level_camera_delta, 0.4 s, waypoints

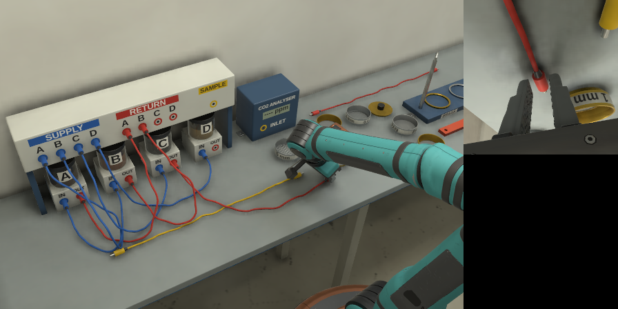R 286 1032 1060, 40 87 30, -61 0 80, 20. Camera 1056, 0 67 74, 100 -1 0

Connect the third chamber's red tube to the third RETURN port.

R503509502500500500499
